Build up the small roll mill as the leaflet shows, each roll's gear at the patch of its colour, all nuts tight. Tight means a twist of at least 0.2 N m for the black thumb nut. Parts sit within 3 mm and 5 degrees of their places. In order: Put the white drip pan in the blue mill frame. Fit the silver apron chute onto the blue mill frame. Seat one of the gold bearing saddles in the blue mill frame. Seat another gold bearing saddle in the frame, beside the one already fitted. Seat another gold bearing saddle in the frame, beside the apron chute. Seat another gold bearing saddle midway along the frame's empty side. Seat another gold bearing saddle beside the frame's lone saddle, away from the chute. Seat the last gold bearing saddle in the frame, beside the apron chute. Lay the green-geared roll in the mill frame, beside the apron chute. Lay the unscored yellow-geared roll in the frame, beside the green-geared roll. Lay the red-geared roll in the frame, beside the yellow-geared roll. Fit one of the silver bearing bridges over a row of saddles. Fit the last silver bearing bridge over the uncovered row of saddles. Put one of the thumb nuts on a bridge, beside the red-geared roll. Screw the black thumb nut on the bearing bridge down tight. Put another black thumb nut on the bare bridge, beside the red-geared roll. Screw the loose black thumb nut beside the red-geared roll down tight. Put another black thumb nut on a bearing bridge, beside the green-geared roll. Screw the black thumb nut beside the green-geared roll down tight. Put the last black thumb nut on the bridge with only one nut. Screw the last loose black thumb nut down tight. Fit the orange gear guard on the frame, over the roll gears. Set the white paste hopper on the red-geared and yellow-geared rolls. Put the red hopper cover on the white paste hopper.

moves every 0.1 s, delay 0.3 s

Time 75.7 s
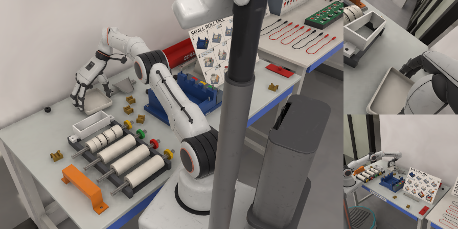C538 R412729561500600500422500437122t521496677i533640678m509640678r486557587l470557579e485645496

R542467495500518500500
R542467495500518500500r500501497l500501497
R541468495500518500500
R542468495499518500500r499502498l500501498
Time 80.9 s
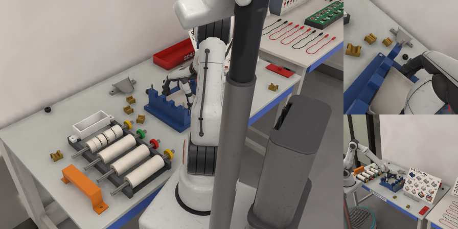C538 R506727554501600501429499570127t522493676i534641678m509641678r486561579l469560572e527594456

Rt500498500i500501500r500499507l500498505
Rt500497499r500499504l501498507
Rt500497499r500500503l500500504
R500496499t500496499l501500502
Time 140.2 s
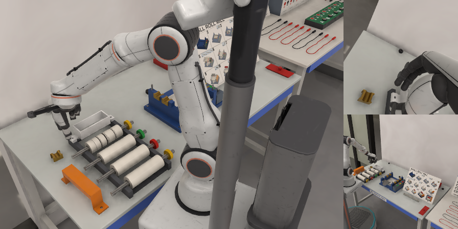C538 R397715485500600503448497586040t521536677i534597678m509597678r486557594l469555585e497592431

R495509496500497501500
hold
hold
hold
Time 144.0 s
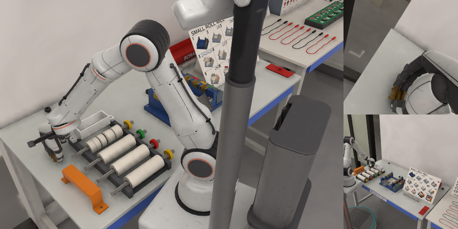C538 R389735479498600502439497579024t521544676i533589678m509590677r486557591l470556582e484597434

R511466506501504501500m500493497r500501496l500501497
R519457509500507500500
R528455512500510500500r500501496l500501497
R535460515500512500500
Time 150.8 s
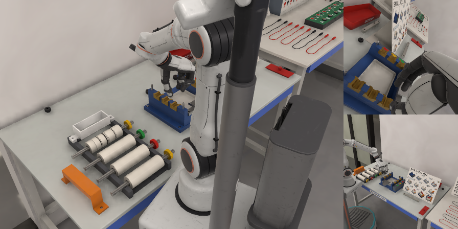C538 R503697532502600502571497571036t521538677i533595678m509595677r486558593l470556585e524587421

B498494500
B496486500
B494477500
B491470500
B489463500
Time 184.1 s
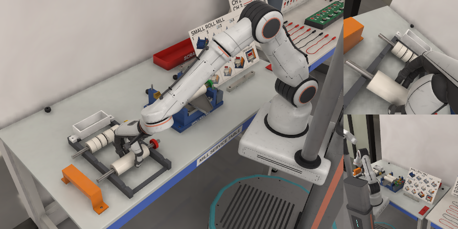C538 R462731469501600501429500571052t521530677i534603678m509603678r486557594l470555585e564605485

Rt500503500i500497500m500497500
Rt500506500i500494500m500495500
Rm500495500
Rt500500499i500499500m500499500
Rt501511497i499495498m500495498r500500498l501500498
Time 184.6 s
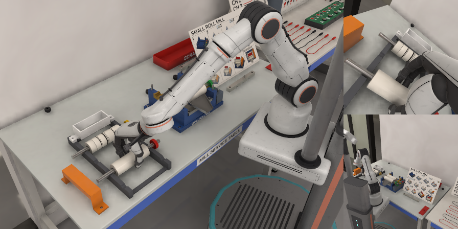C538 R462731469500600501429500571049t522531677i534601678m509601678r486557594l469555585e565605485

Rt502523494i498489497m500490496r500500496l501500496
Rt502532492i498485496m500486495r500500496
Rt502530492r500500496l501501496
Rm499487496r500500496l501501496
R500495501r500500496
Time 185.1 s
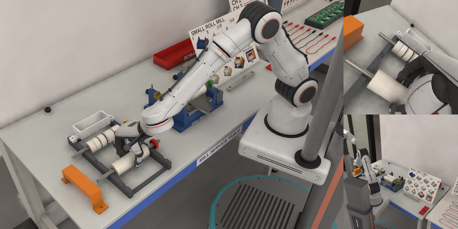C538 R462731469500600501429500571044t522534676i533599678m509599677r486557591l470556582e565605485

R500491501500499501500r500501496l500501497
R500485501r500501496l500501497
R500479501
R501472502499500500500r499501496l500501497
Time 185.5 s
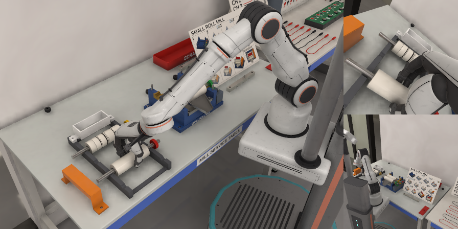C538 R462731469501600501429500571043t522534676i534599678m509599678r486557586l470557578e565605485

R503464506499500499500
R505463514497500498500
R509467523495500496500r500502498l500501498
R513470534494500493500
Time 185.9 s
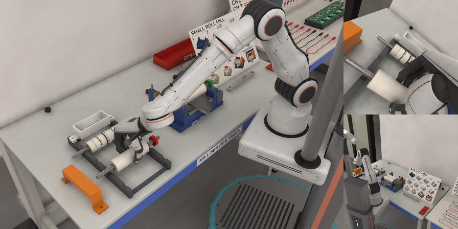C538 R462723470500600500429500570043t521534676i534599678m509599678r486558582l470558574e569601488

R515469541492500492500
R516469545492500491500r499502499
R517469548491500491500
R517473549491500491500
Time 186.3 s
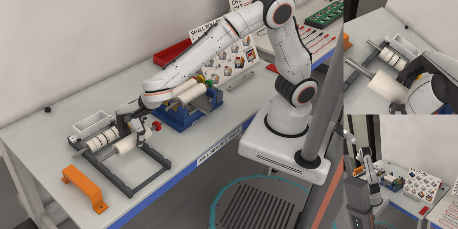C538 R467711480508599493429510570043t521534676i534599678m509599678r486560580l469559572e578595497

R518478551491500490500
R519483551491500490500
R519484552491500490500
R519484552491500490500
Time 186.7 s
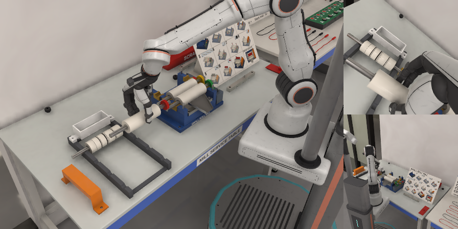C538 R474701500521596479432529567043t521535676i534599678m509599678r485561579l469559572e584592506

R518485551491500490500i498484496m500485494
R519486553490500489500
R519487552490500489500
R519490551491500489500
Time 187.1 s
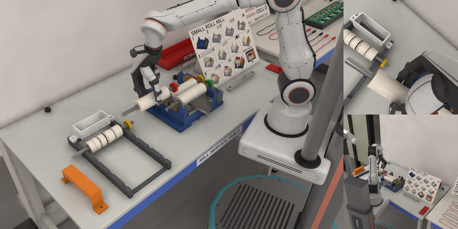C538 R483695522534587466437548561043t521536676i534600678m509600678r485561579l469559572e583593513

R520493551491500489500t502526493
R520498551491500490500
R519503549491500490500
R516510540492500491500
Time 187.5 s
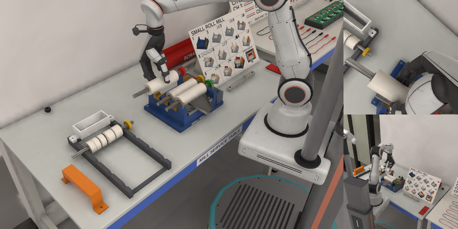C538 R492691543547575453446566552043t521536676i534600678m509601678r485561579l469559572e576597524

R512515532494499493500
R509521522496499495500
R506523512498500497500
R503521505499500498500
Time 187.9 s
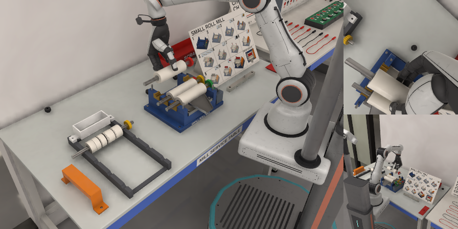C538 R500693562555562444455578543043t521537676i534601678m509601678r485561579l469559572e568605536

R501514501t503525493i498482496m499482494
R501506500
hold
hold
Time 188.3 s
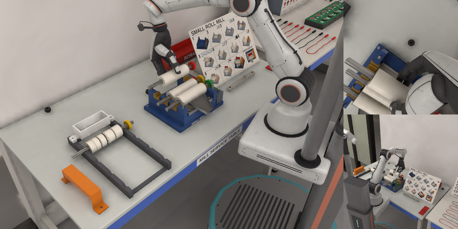C538 R502703567558557442459582539043t521537676i534601678m509602678r485561579l469559572e564609540

hold
hold
hold
hold
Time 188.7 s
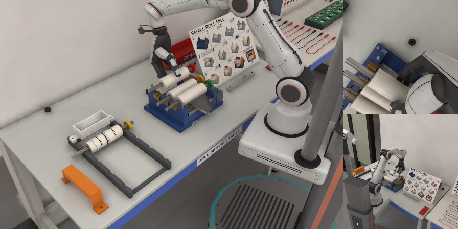C538 R502705567558558443459582540043t521537676i534601678m509602678r485561579l469559572e565609540

R500497499
hold
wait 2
R501503501500500499500
R502510500500501498500
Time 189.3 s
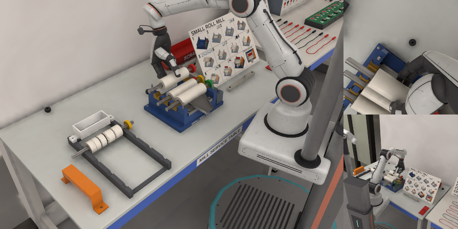C538 R502705567558558443459582540043t521537676i534601678m509602678r485561579l469559572e565609540

R502513500
R501511500
R501508500t503524494
R501506500
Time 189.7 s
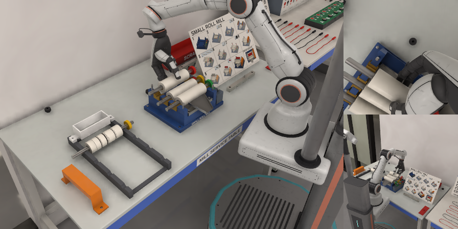C538 R502710567559556442461583540043t521537676i534601678m509602678r485561579l469559572e563611541

R500501500
hold
hold
hold
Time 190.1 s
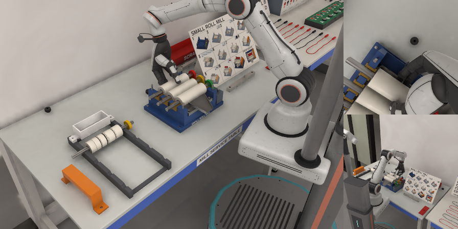C538 R502714567559556442461583540043t522537676i534602678m509602678r485561579l469559572e562612541

R501500500t501512497i499490498m499491497
Rt499500500i500499500m500499500
R501499500t500499500i500501500m500501500
Rt501499500i500502500m500501500
Rt501498500i500502500m500501500
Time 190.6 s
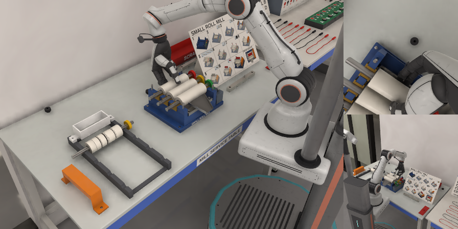C538 R502714567559556442460583540044t521537676i534602678m509602678r485561579l469559572e562612541

Rt500497500i500502500m500502500
Rt500492500i500504499m500505499r500498505l501498505
Ri500503499l500498504
Rt500495500i500500499m500502499r500498510l501497508
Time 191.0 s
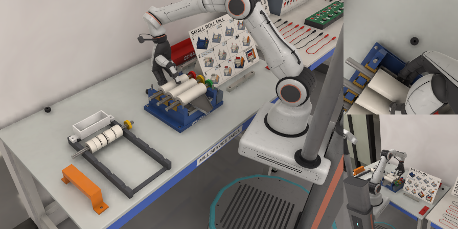C538 R502714567559557442460582540049t522535676i534605679m509605679r485561579l469559572e562612541

R500498501m500498500r500498507l501499504
R494492506m500497500r500500505
R490488511r500500503l500500502
R491487510r500500503l500500502
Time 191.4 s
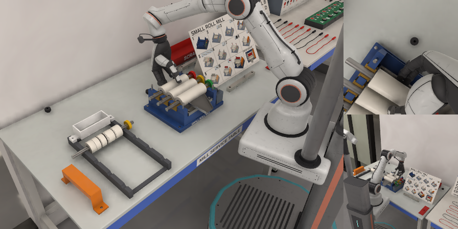C538 R502714567559557442460583540059t522528676i534607678m509609678r486558587l469556578e562612542

R495486506r500500503l500500502
R497479502r500500502l501500502
R500471501t500503500i500497500m500496500r500499502l501499503
R501462502t500509500i500492500m500491500r500499501
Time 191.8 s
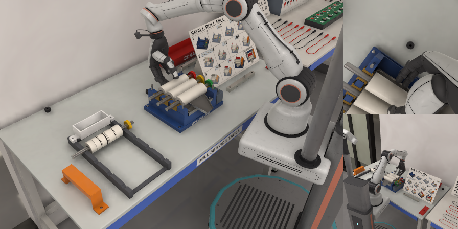C538 R498709571559557442460582540058t522527676i534606678m509606678r486558592l469556581e560615543

R501459506501502500500t500511500i500489500m500488500
R501467515503506501500t499510500i500489500m500490500
R503478524505509503500t499502500i500496500m500495500
R505484533508512503500t500502500i500496500m500497500
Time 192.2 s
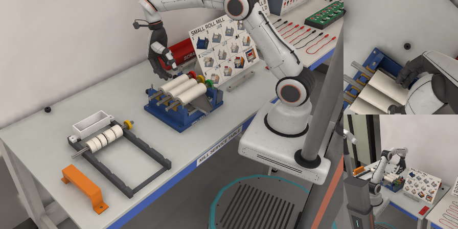C538 R498696572558557442460582541047t522533676i534601678m509600678r486557594l470555584e562612542

R506486537510515503500t500499500i500501500m500499500
R507488537510515503500t501509498i499496499m500496498r500501498l500501498
R508488538511515503500t500502500i500499500m500500501r500501500l500500501
R509489537511515503500t500506499i500498500m500497499r500500499l501500500
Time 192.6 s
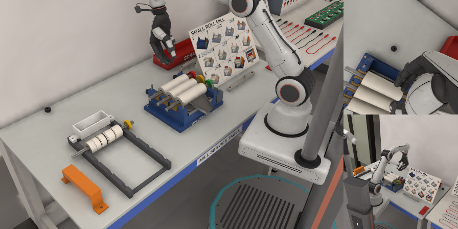C538 R498687583547565440464576555033t521538676i534593678m509593678r486557594l470555584e567610544

R510490536511516502500t499496501i500503501m500502501r500500501l501500501
R512493536512516501500t500498501i500501501
R512497534512515500500i500500501
R513500534512515499500
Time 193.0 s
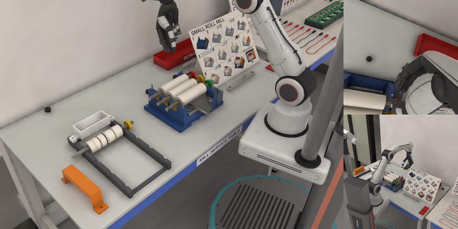C538 R500683600529576442477564573027t522543676i534592677m509590677r486557593l470555584e572608546

R514502533512515498500
R515504532512515497500
R516508532512515497500
R517515531511515496500
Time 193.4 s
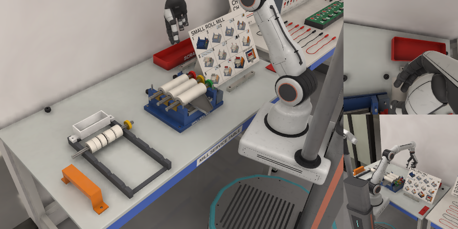C538 R505683616517585450496551586031t521540677i534592679m509592678r486558594l470556584e574607547

R518522531511516495500
R519526530511515495500
R520528531511515494500
R521528530510515493500
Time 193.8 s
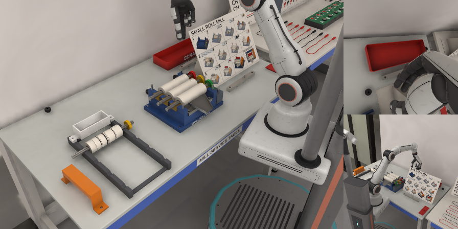C538 R511688631511592461520536591030t521540677i534592679m509592678r486558594l470556584e574609550

R521529529509515493500
R523529528509516492500
R523529527509515492500
R522528525508513492500
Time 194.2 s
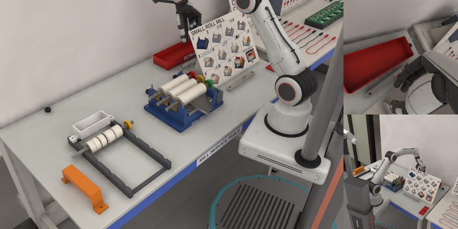C538 R520700645511596473544520588030t521540677i534592679m509592678r486558594l470556584e571615556

R519527521506511492500
R512523513504508495500
R507517506502504497500
R504508502
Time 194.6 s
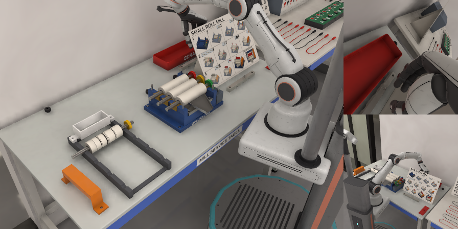C538 R530713658517597481563505577030t521540677i534592679m509592678r486558594l470556584e566627564

hold
R501499499501500500500
hold
hold
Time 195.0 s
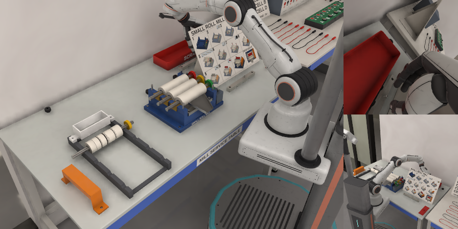C538 R532719661519596482567500574030t521540677i534592679m509592678r486558594l470556584e565630567

hold
hold
R500498499
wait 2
R500508499t500502500i500497500m500499500
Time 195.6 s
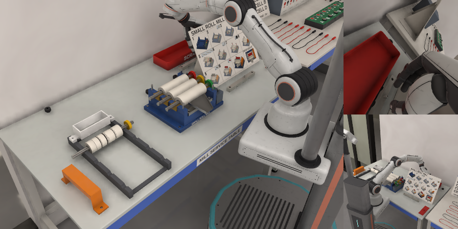C538 R533719661519597482568500574030t521540677i534592679m509592678r486558594l470556584e565630566

R500516499i500498500
R500521500t500506499i500496499m500498499r500500499l500500499
R500519500t500503500m500498500r500499500l500500501
R501516499m500499500l500500501
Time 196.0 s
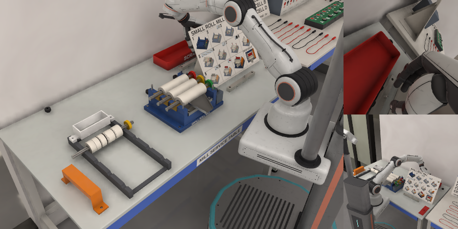C538 R532721661519597482567500574029t522541677i534591679m509592678r486558594l470556584e565631567

R501510499t500505499i500497500m500498500r500500498l500500499
R501505499t500501500i500499500m500497500r500501500l501500500
Rt500504499m500498500r500500499l500500499
Rt500507498i499498499m500496499r500501497l501500497
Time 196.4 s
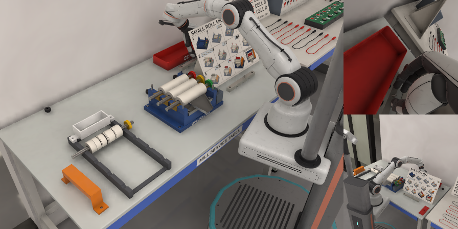C538 R532729661520596482568500574023t522545677i534588678m509590678r486557594l470556585e564634568

Rt500499500i500501500m500499500r500500501l500500501
Rt500499501i500499501m500498501
R502500497t500499502i501498501m500497501l500500502
R503501496t500502501m500495500
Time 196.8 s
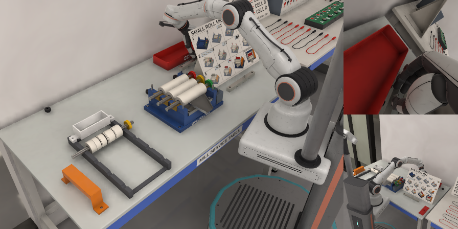C538 R532730661519597483567500574014t522551675i533586677m509587677r486558591l470556582e564634568

Rt500504500i500495500m500494500
R502502497t500505500i500495500m500495500
Rt500505500i500494500m500495500
Rt500505500i500494500m500494500
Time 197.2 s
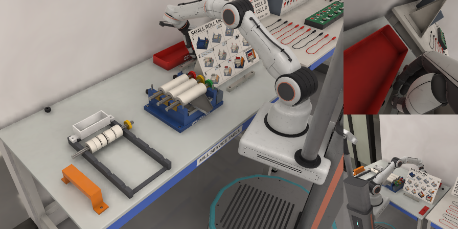C538 R533730661519597483567499574012t522550677i534584678m509583678r486557594l470556585e564633568

Rt499500500i499494500m500495500
Rt500502499i499498499m500499499
Rt500507497i499497498m500499498r500500498l501500499
Rt501512497i499496498m500498498r500500496l501500496
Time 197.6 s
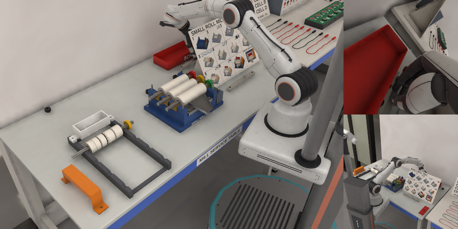C538 R533729661519597483567499574002t522554677i534579679m509576678r486557594l470556585e564633568

R501502497t501513496i499495498m500496498r500500496
R500501494r500500496l501501496
R497502489t501511496i499495498r500500496l501501496
R491501483i499496499r500500496
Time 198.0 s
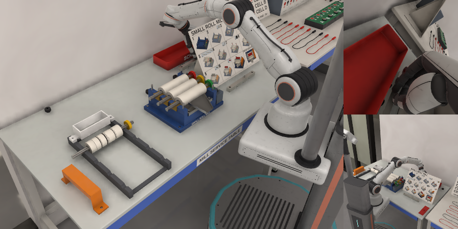C538 R533730660519597483567500574000t521556676i533576677m509573676r486557591l470556582e564633568

R485500480r500501496l500501497
R483501479r500501496l500501497
R482501479r499501496l500501497
R483502479r499501496l500501497
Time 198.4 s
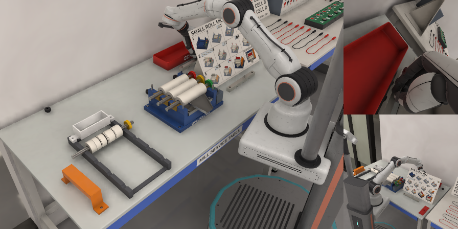C538 R530730656519597483567500574000t522564674i533574677m509572676r486557586l470557578e563631565

R482502478l500501497
R483502478r500502498l500501498
R483502478r500502498
R483502478t500498501i500499500m500501501r500502497l500501498
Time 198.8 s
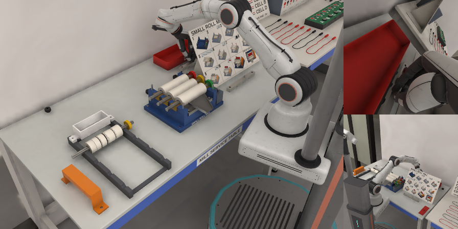C538 R522730648519597484567499574000t522563674i533575677m509573676r486558582l469558574e559630561

R482502478t500496501i500501500m499502501r500501500l500500501
R482502479t500496501r500500503l501499503
R483503478r500499505l501498504
R483502478i500499500r500499504l501498504
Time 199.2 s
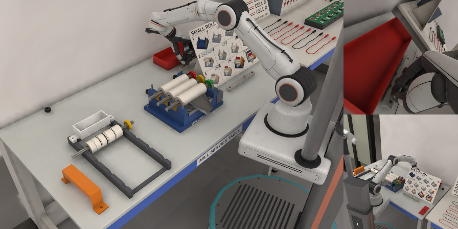C538 R514730639519597484567499574000t523562674i534576678m509573676r486560579l469560572e556630557

R483502478t500504499i500497499m500498499r500499503
R482500481t500509497i499495498m500496498r499500500l501500500
R483499481t500509497i499495498r499501497l500501498
R483499480t500505499i499497499m500498499l501501497
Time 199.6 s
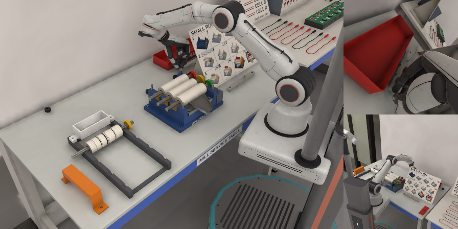C538 R506730630520597483568499574000t522559675i534576678m508575677r486559584l469557576e552632554

R483498481t500498501i500500501m501501501r500501496l500501497
R485499483r500500499l501500500
R488500485r500500502l501499502
R493500492t500501500i500499499r500499504l501499503
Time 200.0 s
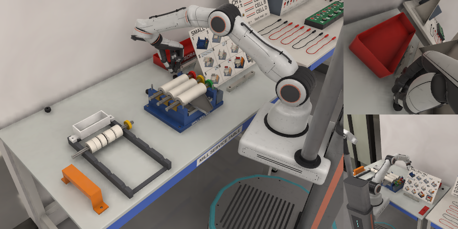C538 R498730622520597483568499574000t522561675i533575677m508573676r485560582l469558574e548633550

Rt500503499i499498499m500499499r500499504l501499503
R502499500t500507498i499496499m499496499r500500501l500500501
Rt500501500i500499500m500499500r500501497l500501498
R501498500r500501498l500501499
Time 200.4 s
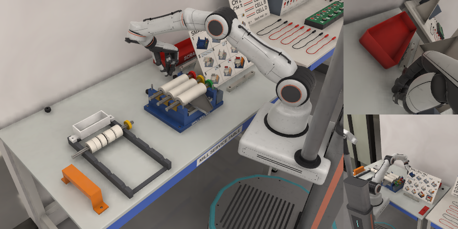C538 R493730617520597483567499574000t522559676i534575678m509574677r486559584l470557576e546635549

R500493501499499499500r499500500l501500500
R499487501498499498500r500499502l501499502
R498483502497499497500r500499502
R498481502496499497500
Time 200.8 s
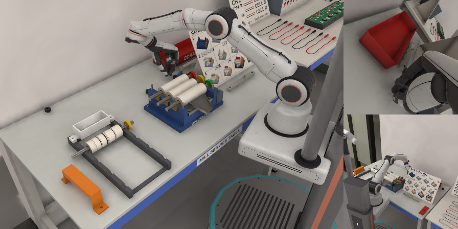C538 R494730617520596482567500574000t522559676i534575678m509574677r486560583l469558575e546635549

R499484502497499497500r500500501
R499488501498499498500
R500494500
hold
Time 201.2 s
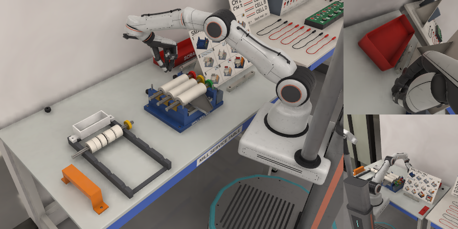C538 R493723618524595478566501575000t522559676i534575678m509574677r486559585l470557577e545638550

Rl501500501
hold
hold
hold
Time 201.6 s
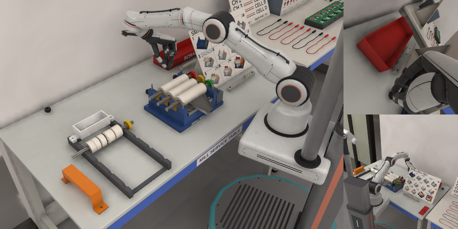C538 R493720618525594477566501575000t522559676i534575678m509574677r486559586l470557578e545639551

R501499500
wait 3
R501499500t499493502i501510503m499496496
Rt499476505i500529506m498485478r500500501
Rt497445503i495553503m498481454r500500503l500499502
Rt501446501i492553498m500491440r500497505l501498503
Rt501451496i489542494m502503453r500497505l501498504
Rt501472495i492524494r500498504l501499503
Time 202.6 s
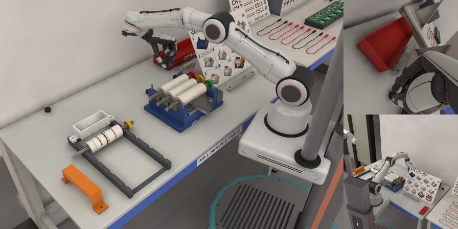C538 R493720618525594477566501575012t521545680i535594683m507563663r486559586l470557578e545639551

Rt500485496i495512496r500500503l500500502
Rm500501498r500501502l500500502
Rl500501502
R503499502t500507501i500497501
